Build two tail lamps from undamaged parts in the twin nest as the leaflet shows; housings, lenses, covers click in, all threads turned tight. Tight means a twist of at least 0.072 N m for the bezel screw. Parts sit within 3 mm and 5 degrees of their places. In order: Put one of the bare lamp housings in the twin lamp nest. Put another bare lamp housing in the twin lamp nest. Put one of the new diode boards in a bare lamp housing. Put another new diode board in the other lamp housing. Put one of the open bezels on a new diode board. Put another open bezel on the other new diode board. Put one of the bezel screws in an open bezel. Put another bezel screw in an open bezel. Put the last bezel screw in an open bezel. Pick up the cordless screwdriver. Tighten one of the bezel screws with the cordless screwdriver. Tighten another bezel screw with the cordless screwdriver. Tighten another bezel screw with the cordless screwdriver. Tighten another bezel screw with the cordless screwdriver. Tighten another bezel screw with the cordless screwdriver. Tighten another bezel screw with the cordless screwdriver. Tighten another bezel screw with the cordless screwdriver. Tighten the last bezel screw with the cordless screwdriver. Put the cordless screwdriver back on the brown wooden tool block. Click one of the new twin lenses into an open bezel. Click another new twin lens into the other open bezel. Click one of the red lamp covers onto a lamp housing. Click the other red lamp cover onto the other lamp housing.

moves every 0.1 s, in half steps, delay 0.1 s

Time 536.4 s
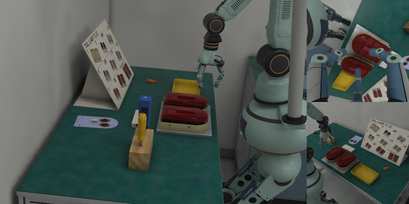C524 R564668677500600499401500512064t500460646i534520646m465520646e628546687

hold
hold
hold
hold
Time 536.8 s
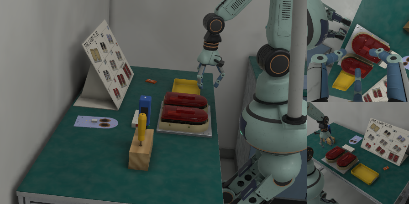C524 R564668677500600499401500512064t500460646i534520646m465520646e628546687

hold
hold
hold
hold
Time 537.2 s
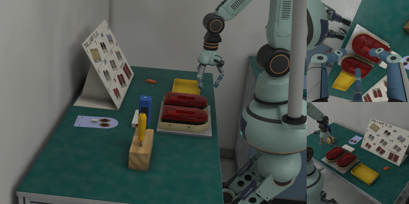C524 R564668677500600499401500512064t500460646i534520646m465520646e628546687

done
